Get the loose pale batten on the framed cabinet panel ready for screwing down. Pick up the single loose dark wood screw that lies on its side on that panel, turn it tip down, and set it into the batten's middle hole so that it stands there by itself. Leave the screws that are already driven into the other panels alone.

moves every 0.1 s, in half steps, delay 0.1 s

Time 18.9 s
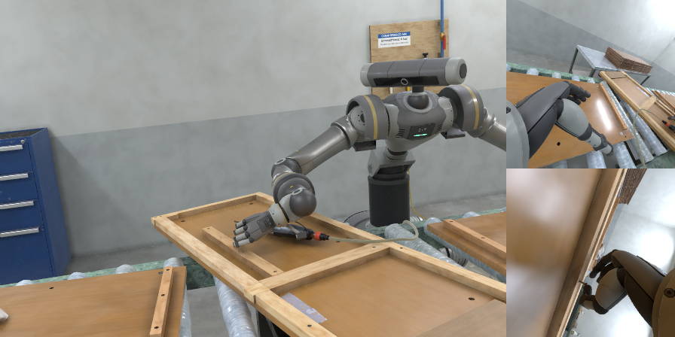C513 R481620554425545548447502415009t515524590i515555592m505537562r492533555l482533549e518596631 L691582594412546490482487597081t513510603i518411604m503411605r489410602l476412586e749615673

R541422475t499492501i499508500l500500501
R542412474t499494500
R541414475
R536424478
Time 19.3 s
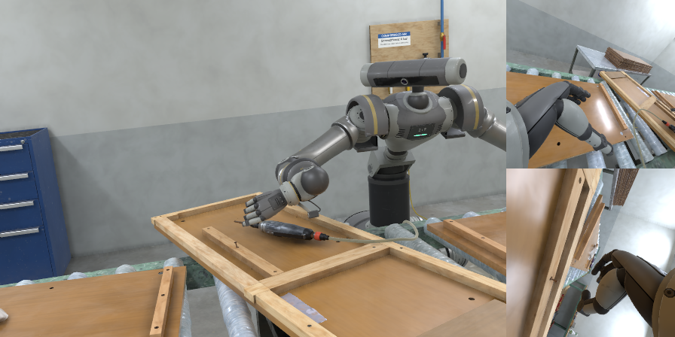C513 R490602548425545548447501415020t513517591i514562592m505537562r492533555l482533550e522594623 L691582594412546490482487597081t513510603i518411604m503411605r489410602l476412586e749615673

R525448483
R509476492
R502496499
hold
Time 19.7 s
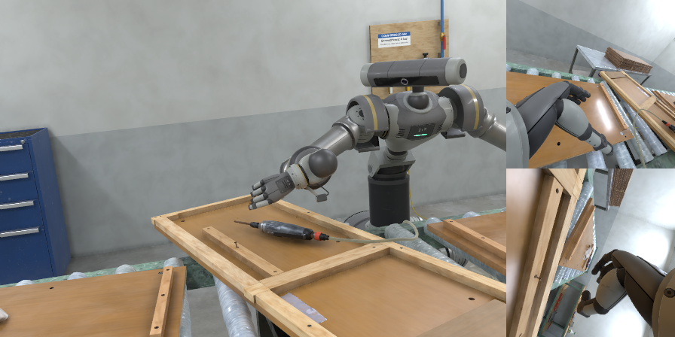C513 R493595546425545548447502415021t513516590i514562592m505537562r492533555l482533550e524592620 L691582594412546490482487597081t513510603i518411604m503411605r489410602l476412586e749615673

hold
hold
hold
hold
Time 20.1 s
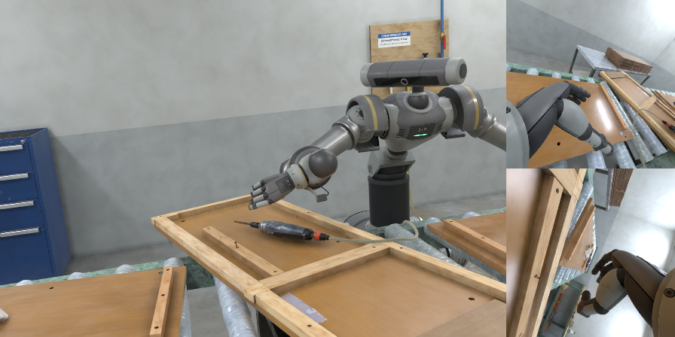C513 R493595546425545548447501415021t513516590i514562592m505537562r492533555l482533550e524592620 L691582594412546490482487597081t513510603i518411604m503411605r489410602l476412586e749615673

hold
hold
hold
hold
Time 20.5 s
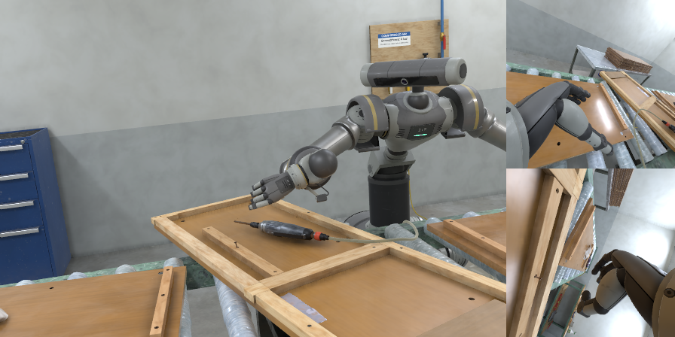C513 R493595546425545548447501415021t513516590i514562592m505537562r492533555l482533550e524592620 L691582594412546490482487597081t513510603i518411604m503411605r489410602l476412586e749615673

done
